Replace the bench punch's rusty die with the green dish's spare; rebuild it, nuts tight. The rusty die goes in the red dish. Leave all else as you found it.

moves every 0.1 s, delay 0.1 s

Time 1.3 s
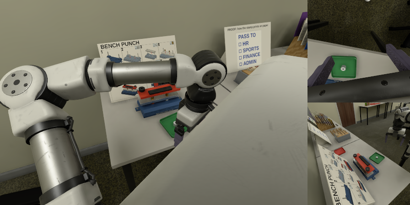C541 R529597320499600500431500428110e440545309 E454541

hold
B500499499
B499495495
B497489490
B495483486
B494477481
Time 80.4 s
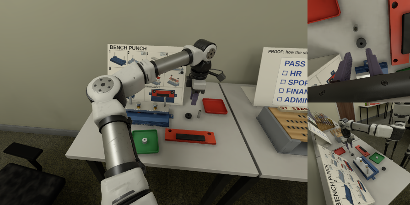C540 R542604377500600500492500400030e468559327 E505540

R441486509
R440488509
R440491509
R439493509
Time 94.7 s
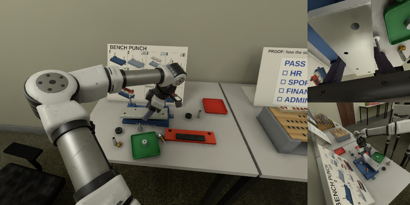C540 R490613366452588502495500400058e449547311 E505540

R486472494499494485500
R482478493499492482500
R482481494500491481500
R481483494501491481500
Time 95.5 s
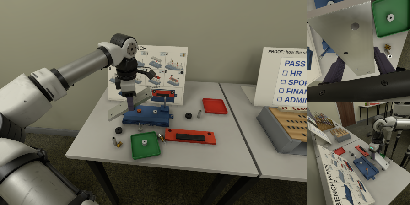C540 R476596360502600500518500402058e428551287 E505540

R478490495505489480500
R477493495505489481500
R476496495506489481500
R475497495507488482500
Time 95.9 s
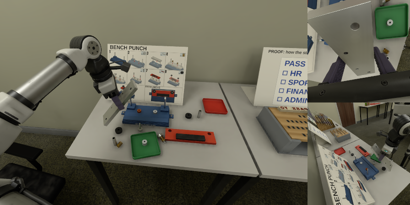C540 R467593358529595510533500406058e419561274 E505540

R474497494507487483500
R474497494508487484500
R474497495509487484500
R473496496509487485500
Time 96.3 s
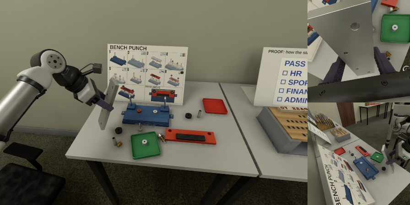C540 R456592356548583528550500414058e414575259 E505540

R472496496510487485500
R473496496511487486500
R475496496512488486500
R483499498510492489500
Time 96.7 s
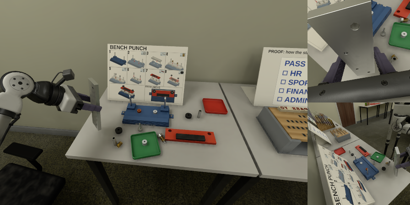C540 R445591354557565550566500425058e413589245 E505540

R492505499507496492500
R498514500504499495500
R500521500503500497500
R500519500502500498500
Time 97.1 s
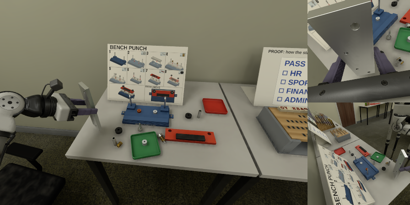C540 R441595354560554559570500429058e416601239 E505540

R500511500
R500504499
hold
hold
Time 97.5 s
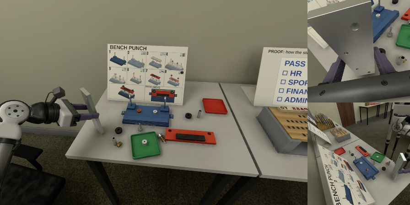C540 R441599354561552560570500429058e417606238 E505540

R500499500
hold
R500500500
R500501500
R500501500
R500501499
hold
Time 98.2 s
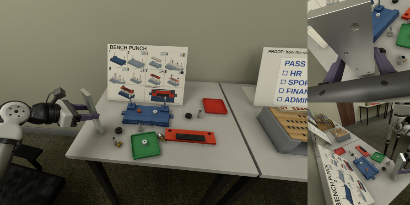C540 R441600354561552560570500429058e417606238 E505540

R500500500
R500500500
R500501500
hold
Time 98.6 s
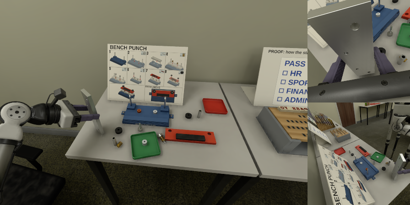C540 R441601354561552560570500429058e417607238 E505540

R499500500
R499500499
R500500499
R500500500
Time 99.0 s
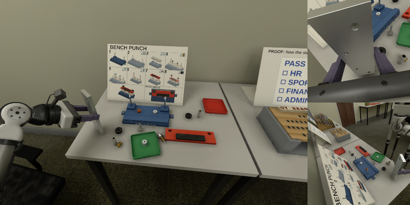C540 R441601354561552560570500429058e417607237 E505540

R500501500
hold
R500499500
R500499500
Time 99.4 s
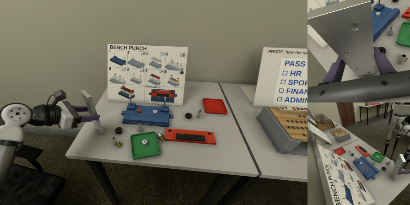C540 R441602354561552560570500429058e418608237 E505540

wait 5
R500500500500500500528
hold
hold
hold
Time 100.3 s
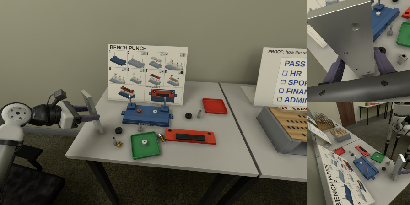C540 R441602354561552560570500429065e417607238 E505540

hold
hold
hold
hold
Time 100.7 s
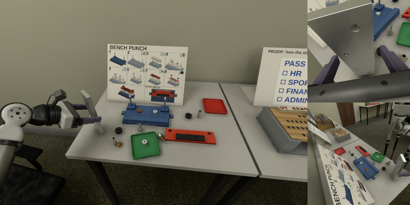C540 R441602354561552560570500429086e417607238 E505540

hold
hold
hold
R497493497
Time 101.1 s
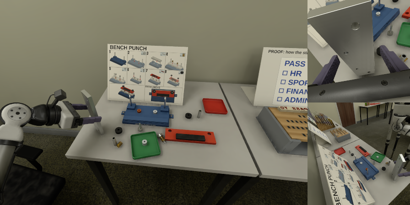C540 R441602354561552560570500429086e417607238 E505540

R494484494
R492477492
R493476492499500501500
R496481496496500504500
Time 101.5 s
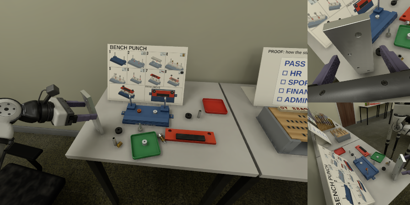C540 R439595352561552560570500429086e417604237 E505540

R500489500492500508500
R502495502487500514500
R503498502483500517500
R503499502482500519500
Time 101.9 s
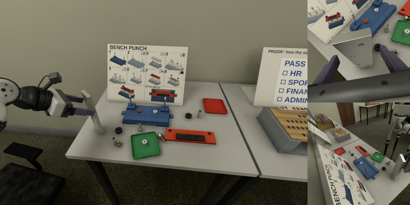C540 R439590351552569551570500429086e414591239 E505540

R503500502482500519500
R502500502482500519500
R502501502482500519500
R502501502482500519500
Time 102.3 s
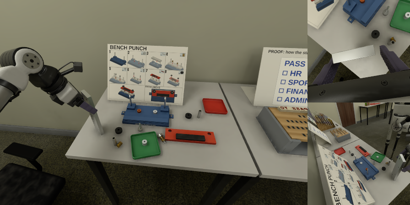C540 R439590352529591529570500429086e413569249 E505540

R502500502482500519500
R502499502482499519500
R502500501482500519500
R502501502482500519500
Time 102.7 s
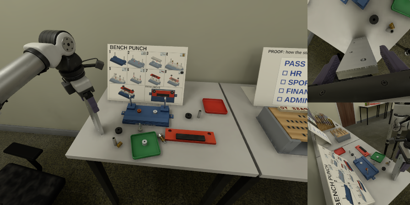C540 R440590353503600503570500429086e419552263 E505540

R503502503482500519500
R504503503482500519500
R504504503482500519500
R504505504482500519500
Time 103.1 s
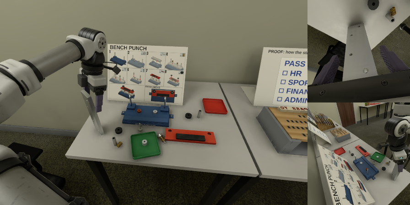C540 R441591354476594476570500429086e428542280 E505540

R505506504482500518500e532487539
R505507504484500517500e538480535
R504506504486500515500e539480530
R503504504491500510500e528488521
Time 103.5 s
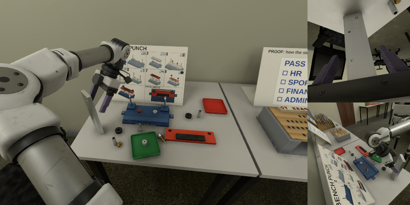C540 R443594355454576454571500429086e441536296 E505540

R502503502495501506500e515495511
hold
R500501500
hold
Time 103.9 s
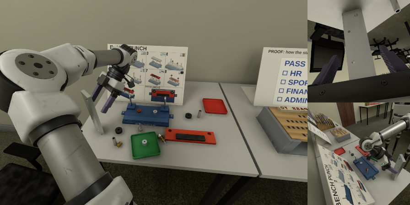C540 R444595356448569450570500429086e449533302 E505540

hold
R497506498500500500486
R494512495
R492515494
R492514494
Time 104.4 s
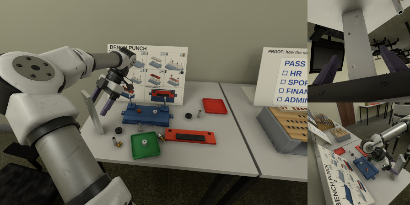C540 R442598355448569450570500429079e448534302 E505540

R494511495
R496507497
hold
hold
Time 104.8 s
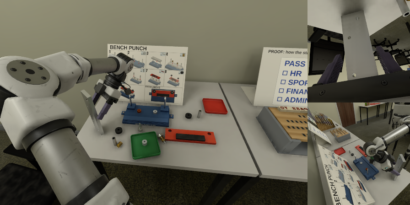C540 R440602353448569450570500429072e446535300 E505540

R500500500500500500473
hold
hold
hold
hold
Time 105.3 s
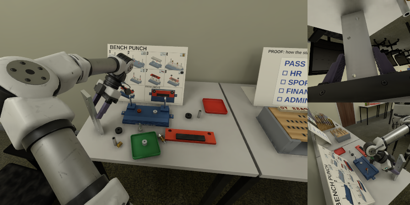C540 R440602353448569450570500429058e446535300 E505540

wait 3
R500492500500500499500
R500484500501500498500
R500482500503499497500
R500487500505499496500
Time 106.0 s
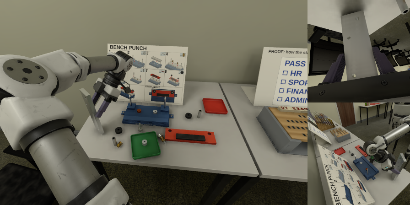C540 R440600353449570450570500428058e446534299 E505540

R500495501508497492500e489498485
R500502500512495488500e477507478
R499505500515494485500e470514473
R499505500516494485500e469518470
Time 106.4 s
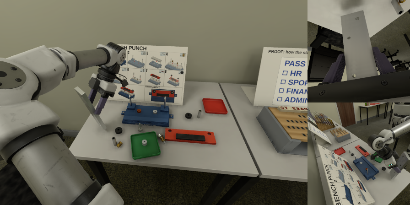C540 R440598353460581458573500432058e441533292 E505540

R499505500517493485500e470521469
R499505500517493486500e473519467
R498504501517494486500e477516466
R498505501518495487500e480515465
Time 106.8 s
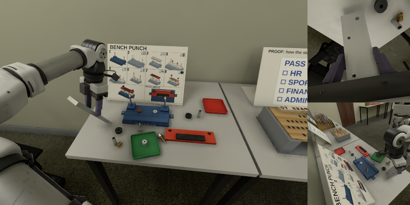C540 R439600353483596478579500439058e428541279 E505540

R499506501518494487500e481517463
R499506502518494487500e482521463
R498507502518495487500e484524463
R498508502519495488500
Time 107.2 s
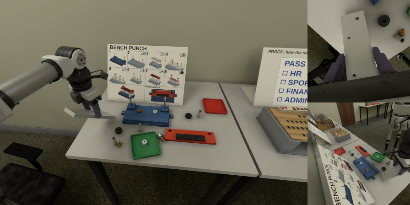C540 R439603354502600504584500446058e420549264 E505540

R498508502520494488500
R498509502520494489500
R497511502520495489500
R498514502519496489500
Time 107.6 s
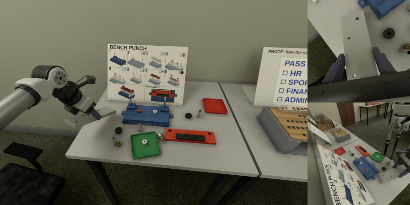C540 R438607355517593533588500453058e415562247 E505540

R498519502518497490500
R499524502516498492500
R500527501512499495500
R501526500507499497500
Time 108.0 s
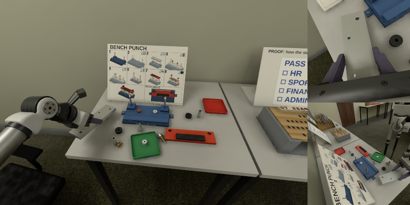C540 R437616356527577557590500457058e414581234 E505540

R501519500503500498500
R500511499501500499500
R499504499
hold
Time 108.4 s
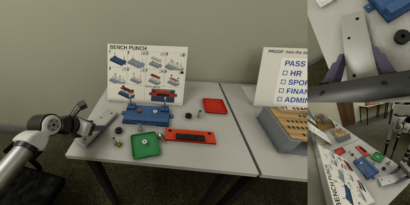C540 R438624357529572562591500458058e415590231 E505540

hold
R500501500
R500503500501500500500
R500503500
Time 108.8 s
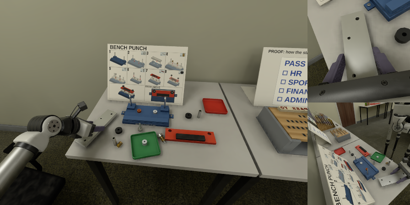C540 R437625357529572563591500458058e415590230 E505540

R501503500500500500516
hold
hold
hold
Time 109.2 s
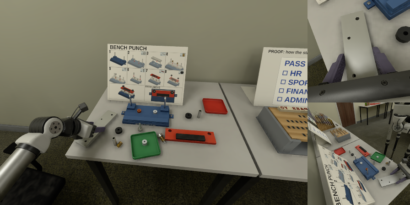C540 R438626357529572563591500458060e415591230 E505540

hold
hold
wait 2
R500491499499500500500
R500481499496500502500
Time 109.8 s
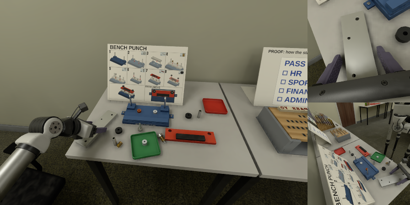C540 R438626357529572563591500458074e415591230 E505540

R501469499492501504500
R503462500488503506500
R510462502486510508500
R519465505485516509462
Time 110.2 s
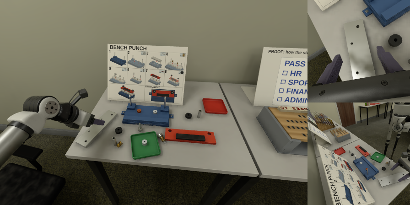C540 R438613356526582551589500455074e413578236 E505540

R526469508485521510500
R529473510486525511500
R531478511488527512500
R532484513490527513500
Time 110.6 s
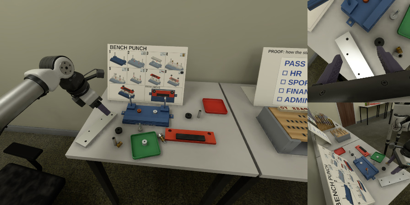C540 R449600360525594524570500428069e415562256 E505540

R534492516492527512500
R536498519494527511500
R537503521496526510500
R538506523497525509500
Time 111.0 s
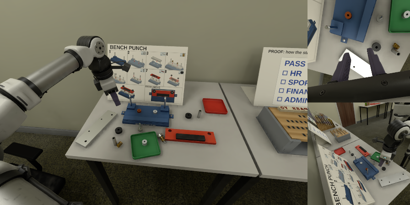C540 R464597367514599506536500407036e423553278 E505540

R537509524498524509500
R535511524499523508500
R528513519500518506500
R519517512501513503500
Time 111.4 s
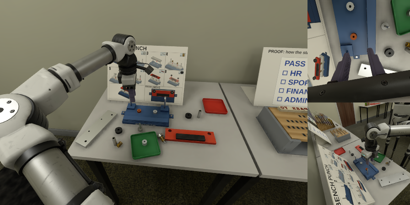C540 R479601377503600499502499400036e434552297 E505540

R509526506501509501500
R502536502500505501500
R500539501500502500500
R500535500
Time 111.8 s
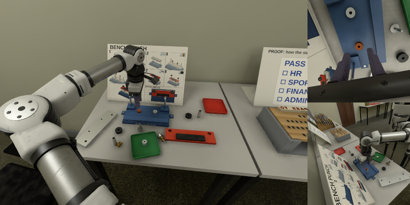C540 R482613380500600499491499400036e436557303 E505540

R500525500
R500516500500500500474
R500507500
hold
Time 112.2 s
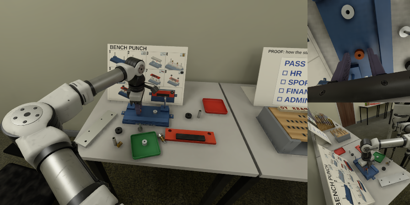C540 R482623380501600500491500400036e435563303 E505540

hold
hold
hold
hold
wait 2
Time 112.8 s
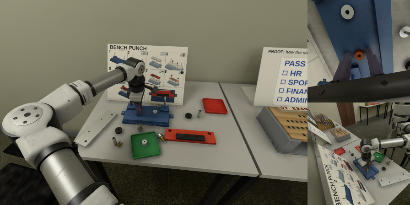C540 R482623380501600500491500400024e435563303 E505540

hold
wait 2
R500490500
R501478500
R508464501
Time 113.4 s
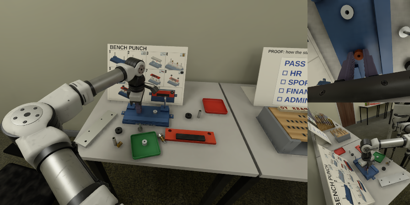C540 R482621379501600499491499400019e435562303 E505540

R519457503
R534459505
R547468506500500500500
R555478507
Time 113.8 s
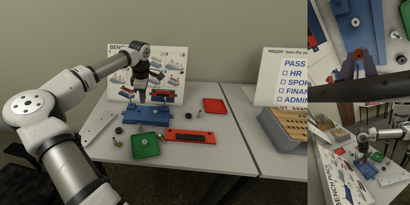C540 R490605381501600500491500400019e440554306 E505540

R559485508
R560491508
R561495508
R561499508
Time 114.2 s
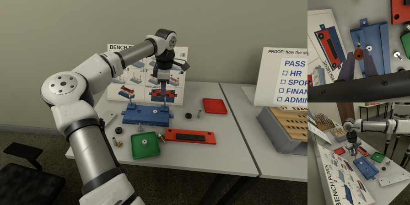C540 R514598384500600500491500400019e455550317 E505540

R561502508
R560504508
R560506508
R560508508
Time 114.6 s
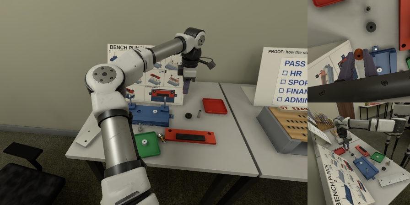C540 R540598388500600500491500400019e475551327 E505540

R560510508
R559513508
R557515507
R548515506
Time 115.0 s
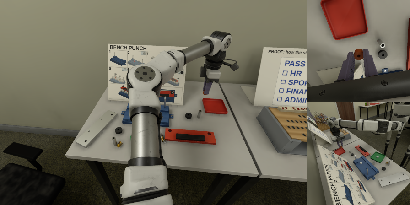C540 R565602392500600499491500400019e498554333 E505540

R536515505
R521512504
R511509502
R504505501
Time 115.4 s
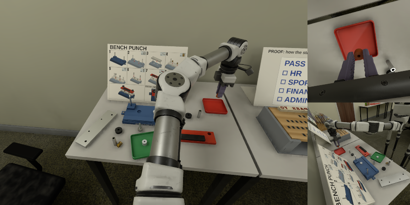C540 R581608394500600500491500400019e515559334 E505540

hold
hold
hold
R500509500
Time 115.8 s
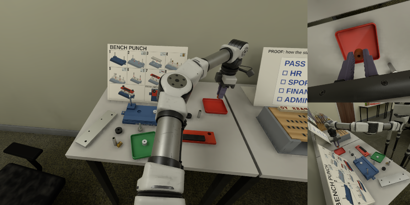C540 R582610394501600500491500400019e516560334 E505540

R500519500
R500528500
R500530500
R500525500
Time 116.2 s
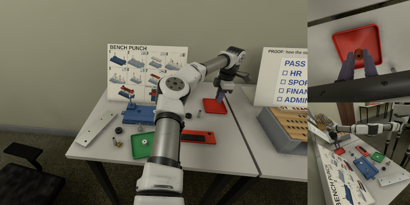C540 R582618394500600500491500400019e515563335 E505540

R500516500
R500509500
R500505500500500500517
R500503500
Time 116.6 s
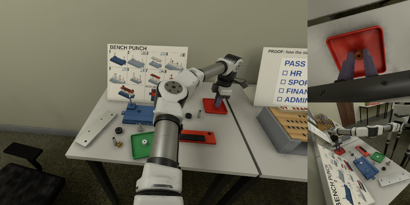C540 R582625394500600500491500400019e514567336 E505540

hold
hold
hold
hold
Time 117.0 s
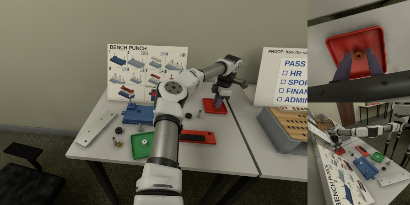C540 R582625394500600500491500400036e514567336 E505540

hold
hold
R500491500500500500506
R497481498
R486477491
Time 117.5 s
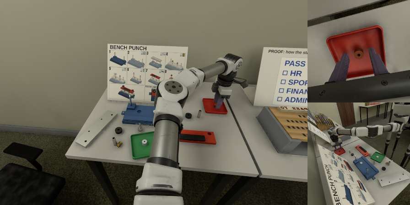C540 R582623394501600500491500400042e514566335 E505540

R473478484
R461483477
R453486471
R449490468
